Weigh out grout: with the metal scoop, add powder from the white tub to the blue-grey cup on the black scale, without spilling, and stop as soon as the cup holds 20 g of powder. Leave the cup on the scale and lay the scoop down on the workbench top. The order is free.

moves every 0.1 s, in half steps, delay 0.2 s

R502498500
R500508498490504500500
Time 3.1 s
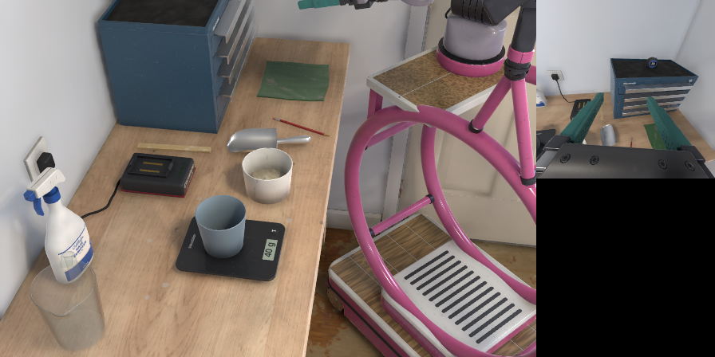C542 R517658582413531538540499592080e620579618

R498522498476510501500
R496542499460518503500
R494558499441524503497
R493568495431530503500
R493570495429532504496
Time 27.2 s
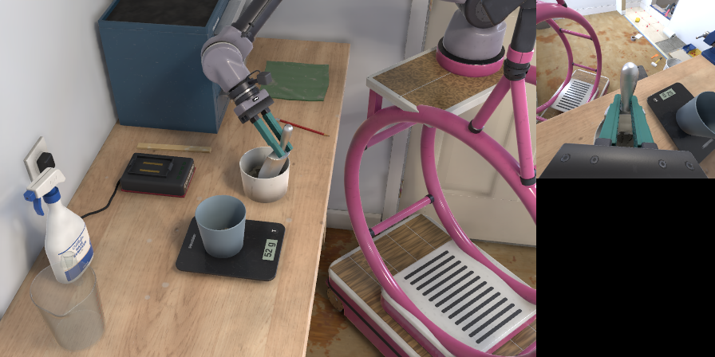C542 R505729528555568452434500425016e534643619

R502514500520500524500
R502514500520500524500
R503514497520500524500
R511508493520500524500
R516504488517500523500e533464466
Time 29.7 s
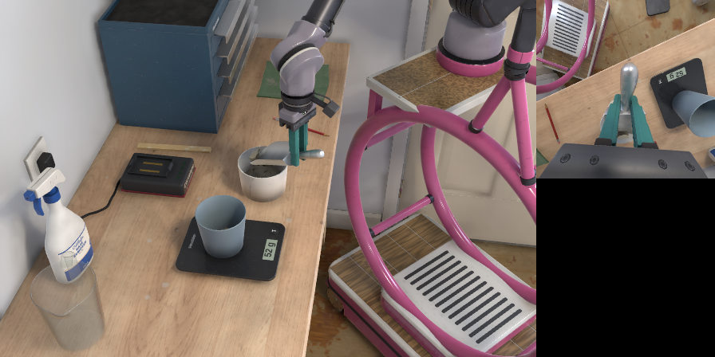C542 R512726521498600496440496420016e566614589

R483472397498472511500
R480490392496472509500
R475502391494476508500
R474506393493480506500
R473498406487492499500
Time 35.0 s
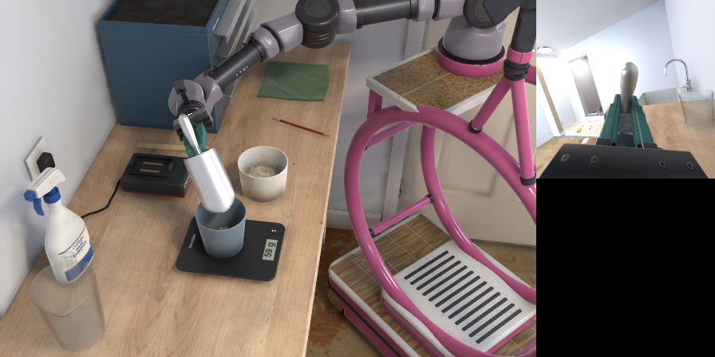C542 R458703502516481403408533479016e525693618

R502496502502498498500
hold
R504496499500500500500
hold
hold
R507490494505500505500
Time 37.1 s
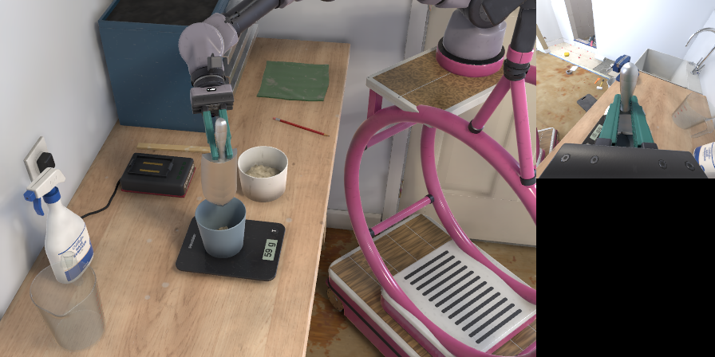C542 R476693485520550415404493473016e535650605

R557502573520468508500
R561502579520466506500
R562504582520466506500
R562508584518466506500
R559522589517468504500
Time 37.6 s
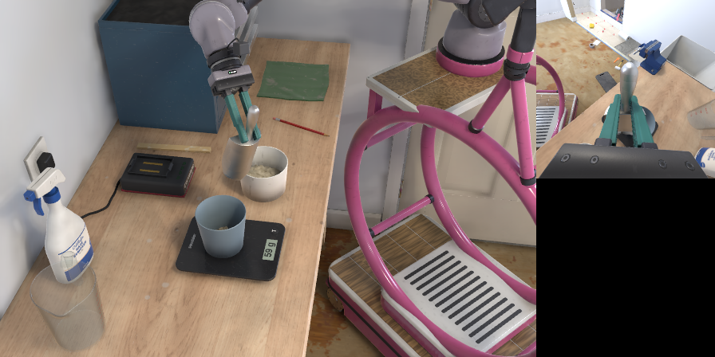C542 R490694502535567434415492447016e539637611

R555538588517470502500
R545560580515474501500e495496532
R531578567508480498500
R512592544501488494500
R499596525496496491500
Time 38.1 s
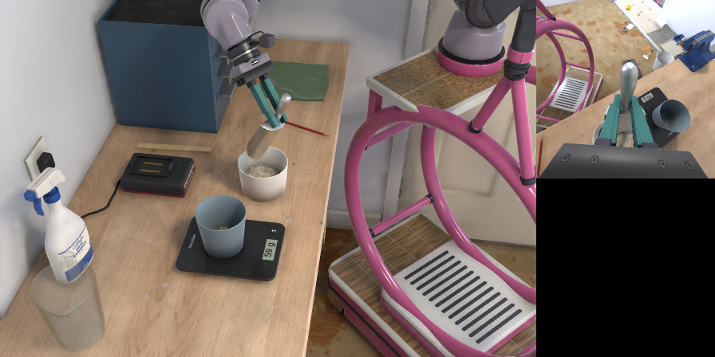C542 R503705524547576454432498427016e539633621

R496580511496498493500
R499556504
R502540500503500503500
R504534499506502509500
R503524497512500516500
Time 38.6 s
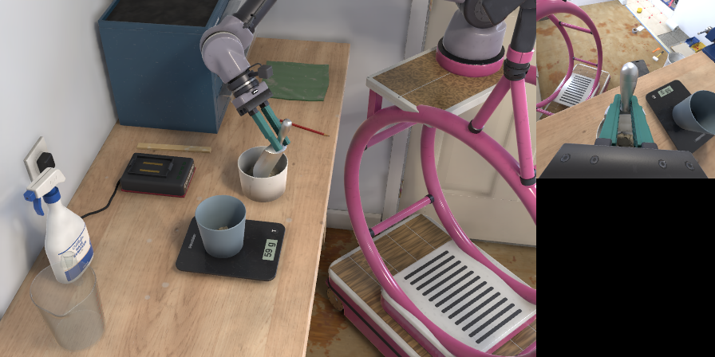C542 R503726529552572455435500424016e533644621

R504516499517500521500
R505514497520500524500
R506512499518500525500
R511510493520500524500
R514506491520500524500
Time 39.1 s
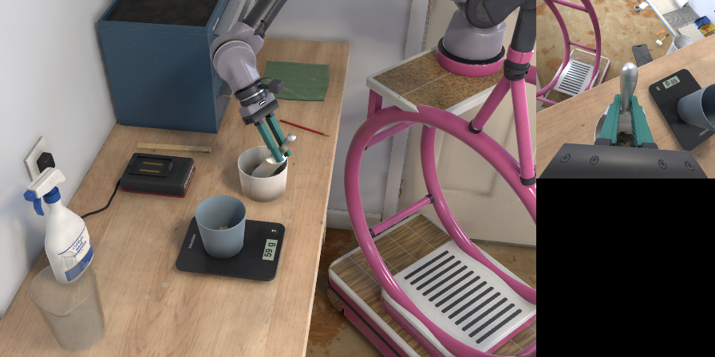C542 R504732528540585465435499424016e538636615

R517500486520500524500
R518498488520500524500e538462459
R518494488520500524500
R516492490517500523500
R514488489515500519500
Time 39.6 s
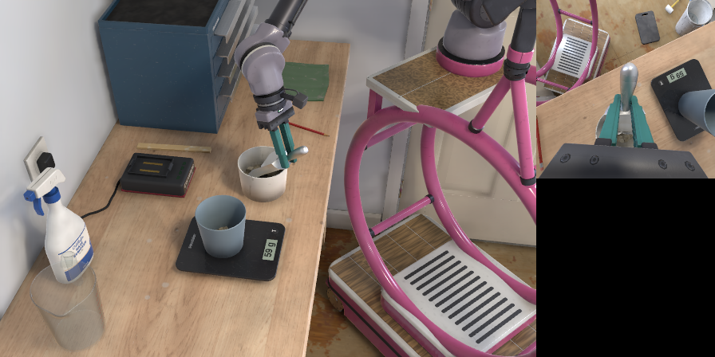C542 R507734526520596481435499424016e548626604

R511492493511500514500
hold
R502498500503500503500
hold
R504496499
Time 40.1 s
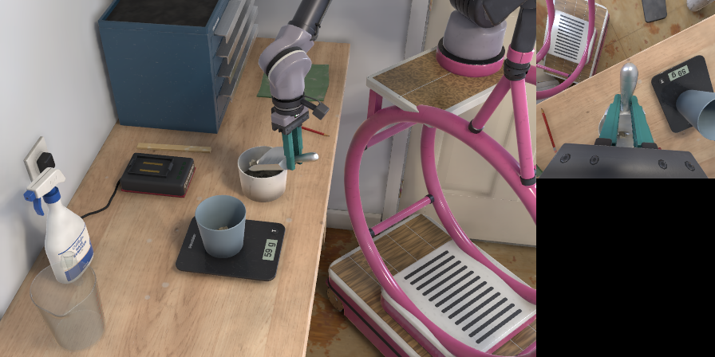C542 R509733524508599491435498424016e554621598

hold
hold
R508482498504498507500
R515466495507496515500
R517448476509490521500
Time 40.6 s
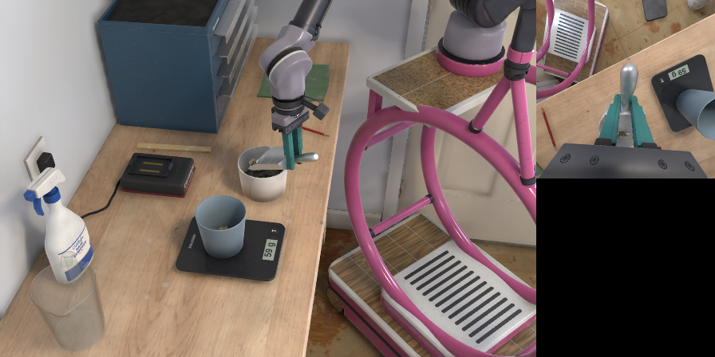C542 R509732524507599491435498424016e555620597

R511438457507482523500
R500442428504476520500
R489454406499472515500
R480478394498472509500
R477494390495474507500
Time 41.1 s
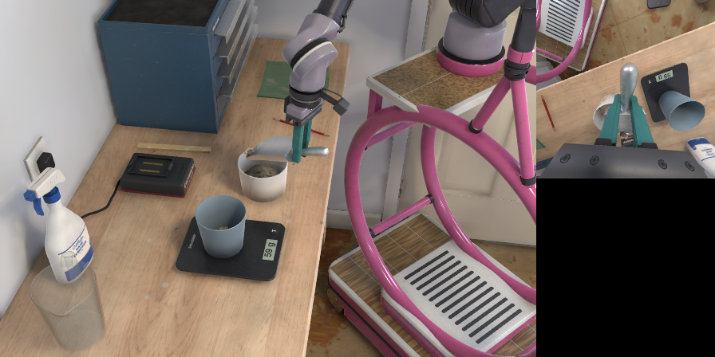C542 R511719512491600496448492415016e564617587

R475504389494476508500
R471504392491482506500
R472494410485498497500
R472484430477512489500
R473474455474522483500
